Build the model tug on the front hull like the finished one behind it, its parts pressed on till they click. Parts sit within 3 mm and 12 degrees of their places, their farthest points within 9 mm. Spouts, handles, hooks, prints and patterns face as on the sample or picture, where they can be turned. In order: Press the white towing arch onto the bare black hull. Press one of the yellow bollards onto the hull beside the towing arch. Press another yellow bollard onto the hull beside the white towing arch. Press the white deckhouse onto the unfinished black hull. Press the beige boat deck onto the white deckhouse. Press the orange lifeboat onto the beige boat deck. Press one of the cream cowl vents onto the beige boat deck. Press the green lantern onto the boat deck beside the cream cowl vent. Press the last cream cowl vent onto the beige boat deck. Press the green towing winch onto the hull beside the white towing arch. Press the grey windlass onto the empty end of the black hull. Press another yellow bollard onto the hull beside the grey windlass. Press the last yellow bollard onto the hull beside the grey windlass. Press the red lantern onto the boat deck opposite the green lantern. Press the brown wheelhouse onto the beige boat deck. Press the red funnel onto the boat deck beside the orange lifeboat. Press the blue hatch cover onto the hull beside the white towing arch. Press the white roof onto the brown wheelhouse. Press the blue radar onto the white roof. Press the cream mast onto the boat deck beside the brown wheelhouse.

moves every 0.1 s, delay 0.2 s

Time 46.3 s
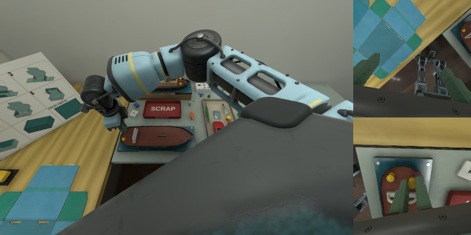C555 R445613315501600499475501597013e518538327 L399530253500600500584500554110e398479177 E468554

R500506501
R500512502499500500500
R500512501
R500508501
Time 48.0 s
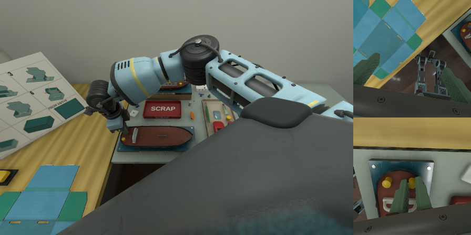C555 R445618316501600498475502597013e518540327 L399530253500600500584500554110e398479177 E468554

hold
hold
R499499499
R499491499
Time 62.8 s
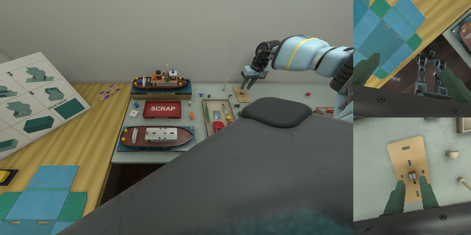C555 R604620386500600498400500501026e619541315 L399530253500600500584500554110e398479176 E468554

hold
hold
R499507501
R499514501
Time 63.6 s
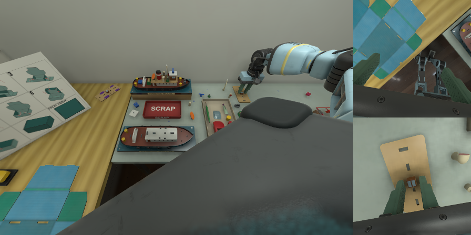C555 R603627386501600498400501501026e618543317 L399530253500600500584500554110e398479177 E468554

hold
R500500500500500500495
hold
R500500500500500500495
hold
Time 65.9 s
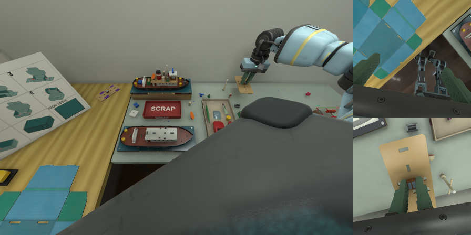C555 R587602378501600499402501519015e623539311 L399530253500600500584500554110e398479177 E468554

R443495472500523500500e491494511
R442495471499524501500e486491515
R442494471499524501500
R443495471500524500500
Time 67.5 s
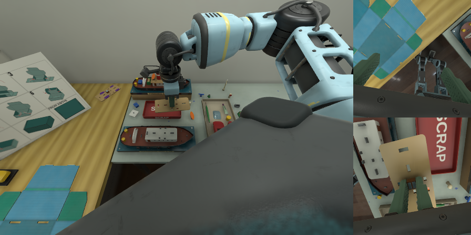C555 R490594330502600499497501600015e565527338 L399530253500600500584500554110e398479177 E468554

R495526498
R501514500
R501505500
hold
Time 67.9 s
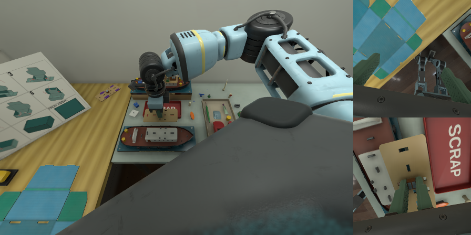C555 R485605327501600499500501600015e559533338 L399530253500600500584500554110e398479177 E468554

hold
R500501489
R500502477
R500504465e492498500
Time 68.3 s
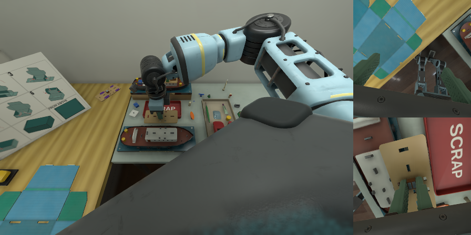C555 R485605327501600500501500600015e558533338 L399530253500600500584500554110e398479177 E468554

R500506461e490498500
R500509471e491503500
R500512485499500500500e494506500
R500512495
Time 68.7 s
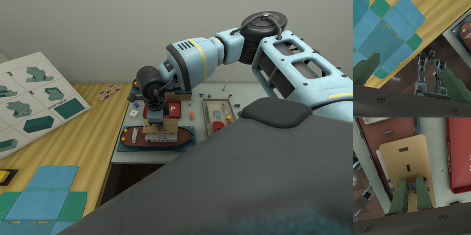C555 R485607312501600500500500600015e554533338 L399530253500600500584500554110e398479177 E468554

R500509499
R500507501
R500507500
R501508500
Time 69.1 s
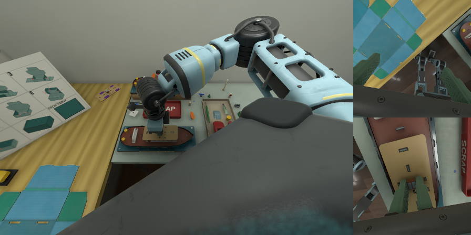C555 R485612310501600499500501600015e553535338 L399530253500600500584500554110e398479177 E468554

R501510500500500500500
R501511500
hold
hold
R501505500
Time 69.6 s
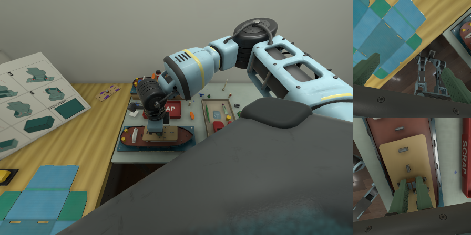C555 R484612311500600499500501600015e553535339 L399530253500600500584500554110e398479177 E468554

R501500500
R501499500
R501499500500500500510
R500499500500500500506
hold
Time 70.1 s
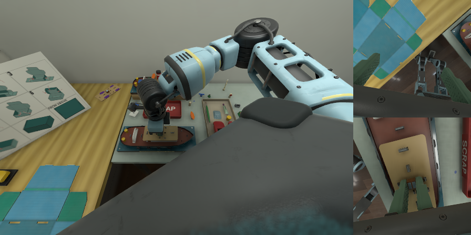C555 R485612310500600499500501600015e554535338 L399530253500600500584500554110e398479176 E468554

hold
R500498500
R500490500
R502482502500502500508
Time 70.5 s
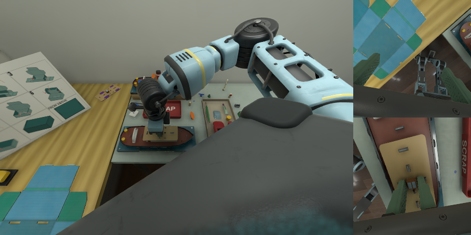C555 R485611310500600499500501600021e554535338 L399530253500600500584500554110e398479176 E468554

R509481513500510500500
R517485524500519500500e526490500
R522496530500527500500e531496500
R524505531500532499500e529502499
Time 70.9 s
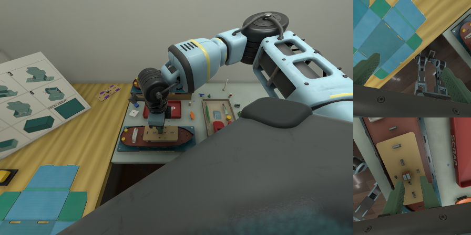C555 R489604316500600499515501599029e560531338 L399530253500600500584500554110e398479177 E468554

R526509530500534499500e529504498
R528508528500534500500
R530510525500533500500
R532509524500534500500
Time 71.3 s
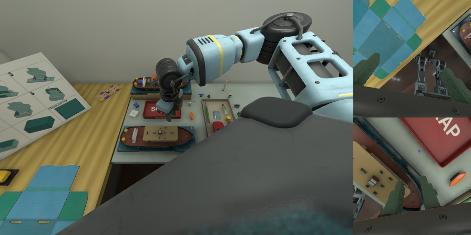C555 R500607328501600499561500580029e574533338 L399531254500600500584500554110e398479177 E468554

R533509521500534500500
R534509520500533499500
R534512519500531499500e528504491
R532516516500527500500e527505490
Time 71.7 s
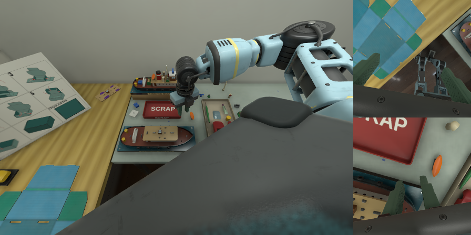C555 R514611338501600499592500540029e588536334 L399531254500600500584500554110e398479177 E468554

R520520510500516500500e516507494
R508520504
R501514500
hold
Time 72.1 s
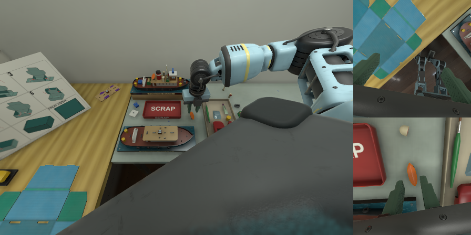C555 R523619342501600499599500514029e595538332 L399530253500600500584500554110e398479177 E468554

hold
R500500500
R500502500
R500509500500501500500
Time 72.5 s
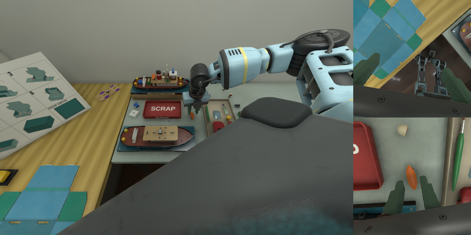C555 R523620342501600499599499515029e595539332 L399530253500600500584500554110e398479177 E468554

R500517500
R500518500
R500513500
R499507500
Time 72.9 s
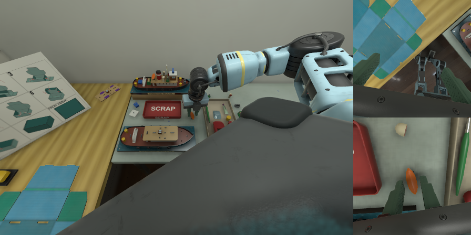C555 R523626342501600499599499514029e593541332 L399530253500600500584500554110e398479177 E468554

hold
R500500500
R500500500500500500495
hold
R500500500
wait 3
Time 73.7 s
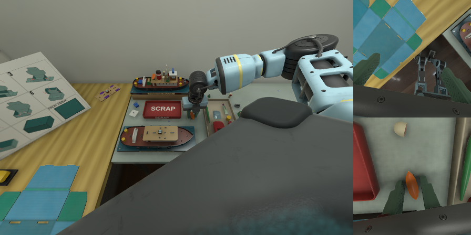C555 R523627342501600499599499514027e593542332 L399530253500600500584500554110e398479177 E468554

R500500500500500500495
hold
R500500500500500500495
hold
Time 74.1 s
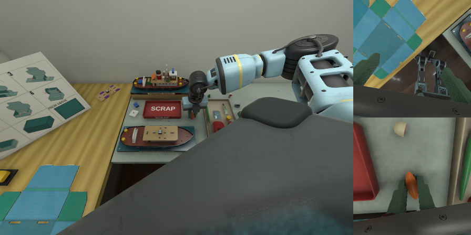C555 R523627342501600499599499514019e593542332 L399530253500600500584500554110e398479177 E468554

R500500500500500500495
hold
R500500500500500500495
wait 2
R500489500
R498477499
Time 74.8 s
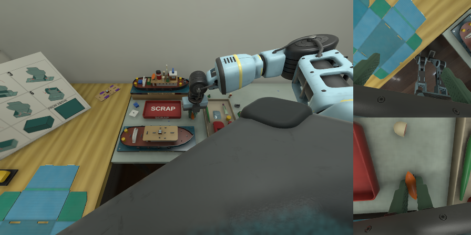C555 R523627342501600499599499514015e593542332 L399530253500600500584500554110e398479177 E468554

R488467493500501500500
R476462485500502500500e483483506
R461469476500503500500e468483511
R450478469500504500500e454488513
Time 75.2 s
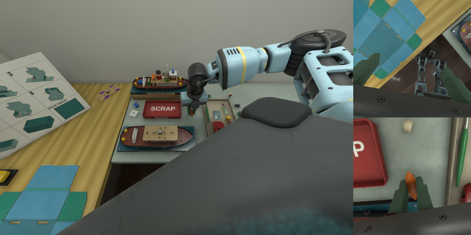C555 R518614339501600499599500513015e591537333 L399530253500600500584500554110e398479177 E468554

R447484467500504500500e447493512
R447485467500505500500e443491508
R446485466500505500500
R446483467500504500500
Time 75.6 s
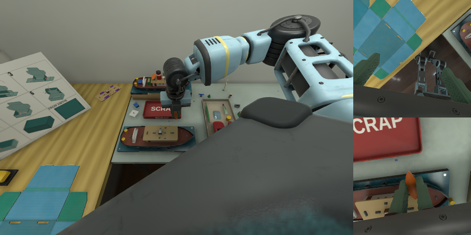C555 R493605324501600500600499505015e569532338 L399530253500600500584500554110e398479177 E468554

R449490467499504500500
R453495471500503501500
R470509482
R490519493e487509498
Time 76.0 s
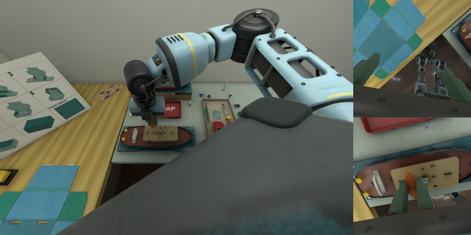C555 R473601312501600500600499500015e544531337 L399530253500600500584500554110e398479177 E468554

R500515500e498504500
R501505501
hold
hold
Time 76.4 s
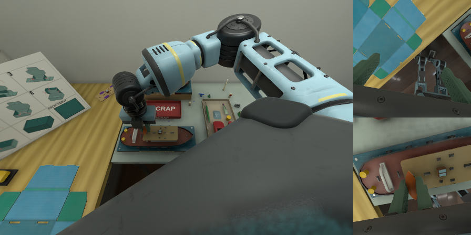C555 R470607310501600500600499500015e540533336 L399530253500600500584500554110e398479176 E468554

R499506501499500502500
R499512501498500503500
R500512501
R500508500
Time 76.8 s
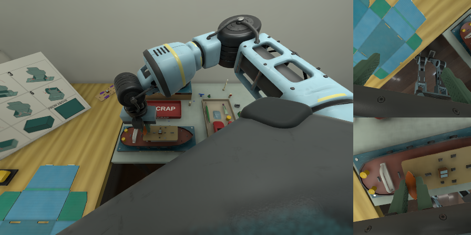C555 R470610310498600498600502500015e541535336 L399530253500600500584500554110e398479177 E468554

R500507500
R500507500
R499508500
R499510500
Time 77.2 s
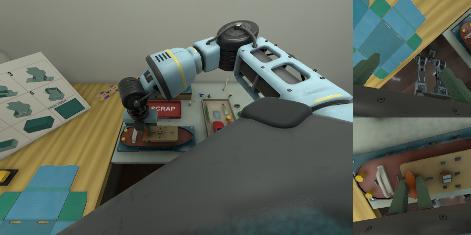C555 R470612310498600498600502500015e541536337 L399530253500600500584500554110e398479177 E468554

hold
hold
R499505500
R499501500
R499500500
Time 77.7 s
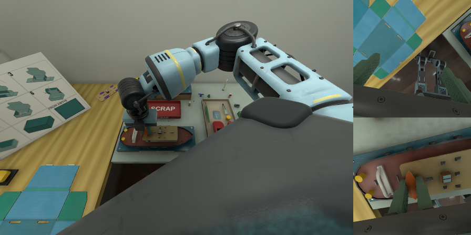C555 R470612311499600498600501500015e541536337 L399530253500600500584500554110e397479177 E468554

R499500500500500501510
R499500500500500501509
hold
hold
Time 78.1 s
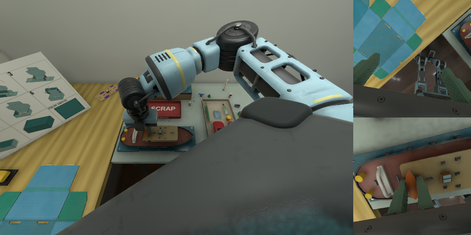C555 R470612310498600498600502500024e541536336 L399530253500600500584500554110e398479177 E468554

R500498500
R500489500
R502478502
R512468508500498500500
R526466516500495500500
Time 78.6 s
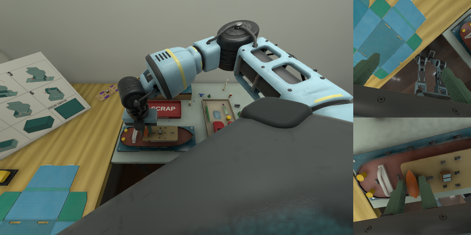C555 R470607311498600498600502500024e542534336 L399530253500600500584500554110e398479177 E468554

R541479525500489500500e549488505
R552495531500484499500e557497503
R556503534500481499500e560502499
R556504535500479499500
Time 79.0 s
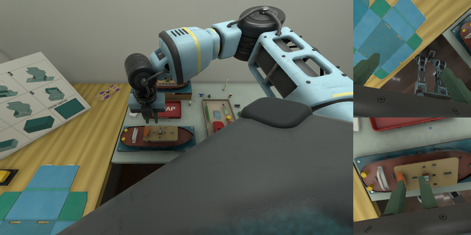C555 R487598321498600498599502515024e562529338 L399530253500600500584500554110e398479177 E468554

R556505535500478499500
R557505535500478499500
R556504534500478499500
R556504535501478499500e549504480
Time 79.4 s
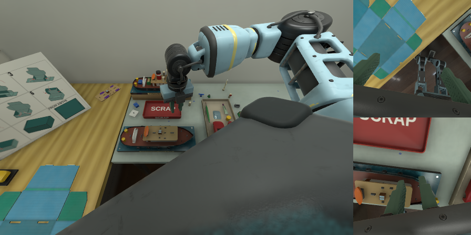C555 R511600336499600497589502546024e588533334 L399530253500600500584500554110e398479177 E468554

R556504535501478500500
R555503535501478500500
R556504535501478499500
R557504536501478499500
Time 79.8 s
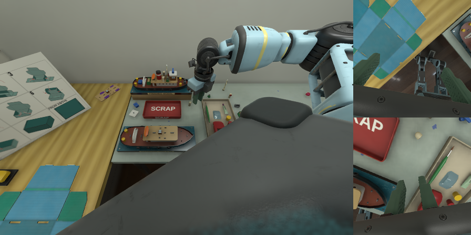C555 R536601351500600498570502572024e607535325 L399530253500600500584500554110e398479177 E468554

R556504535501478500500
R556504535501478500500
R555504534501479499500
R554506534501481499500
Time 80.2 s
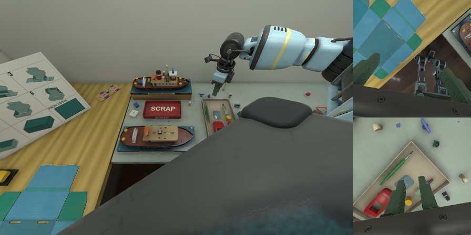C555 R558603364500600498547502588024e618538316 L399530253500600500584500554110e398479177 E468554

R547516530500485500500
R538526524500490500500
R522530514e497500504
R507527505e495500505
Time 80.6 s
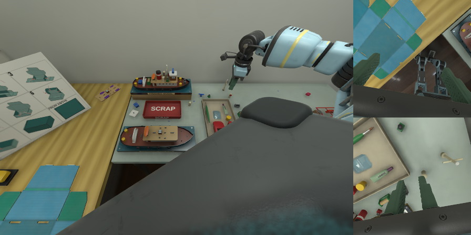C555 R580608377500600498524502597024e620540314 L399530253500600500584500554110e398479177 E468554

R499515501
R499506499
hold
hold
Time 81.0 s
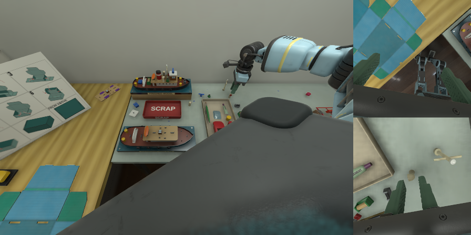C555 R583617380501600498521501598024e619540316 L399530253500600500584500554110e398479176 E468554

R499507500500498500500
R499514500500497500500
R500518500
R500518500
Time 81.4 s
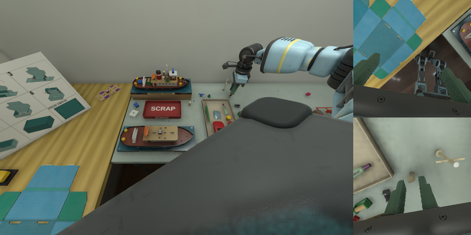C555 R583621380501600499519501598024e618541316 L399530253500600500584500554110e398479177 E468554

R500514499
R500509499
R500505500
R500502500
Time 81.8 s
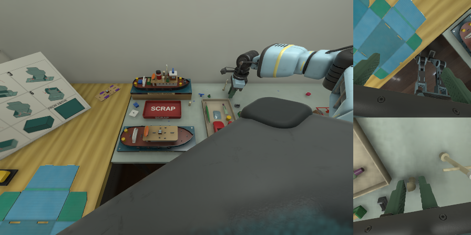C555 R583626379501600499519501598024e617542317 L399530253500600500584500554110e398479177 E468554

hold
R500500500500500500495
hold
R500500500500500500495
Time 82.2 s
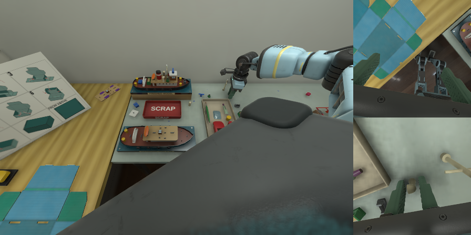C555 R583626379501600499519501598019e617542317 L399530253500600500584500554110e398479177 E468554

hold
R500500500500500500496
hold
R500500500500500500497
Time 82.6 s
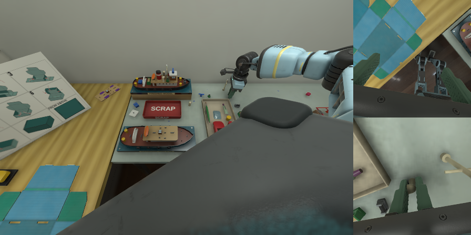C555 R583627379501600499519501598012e617542317 L399530253500600500584500554110e398479177 E468554

hold
R500500500500500500497
R500500500500500500497
R500500500500500500497
R500500500500500500497
R500500500500500500497
R500498500500500500497
R500489500500500500497
R498478499500499500497
R491467492500497500497
R481461484500494500497
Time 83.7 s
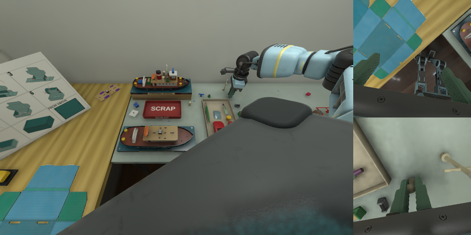C555 R583623379501600499519501598012e618541316 L399530253500600500584500554110e398479176 E468554

R468470473500487500497
R457485464500480500497
R451493460500475500497
R449493460500473500497
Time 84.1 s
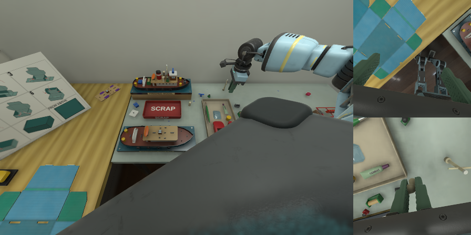C555 R572610371501600499504501600012e621540314 L399530253500600500584500554110e398479177 E468554

R449493462499472500497e486494514
R448492464499472500497e478492519
R446491468499472500497e471492523
R444491470499472500497e467492525
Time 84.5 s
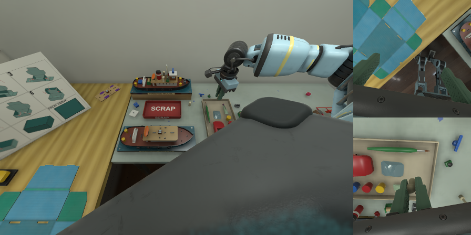C555 R550607354501600499463501593012e615537319 L399530253500600500584500554110e398479177 E468554

R443491470500472501497e461491525
R445491471500473501505e455492524
R444489470500472500500e450490523
R446490467499472500500e448490519
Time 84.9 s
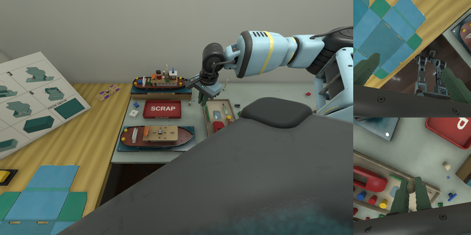C555 R523602339501600500425501566012e598534330 L399530253500600500584500554110e398479176 E468554

R448488464500472501500
R452491460500472500500
R456491455499473500500
R459490454499475501500e449492504
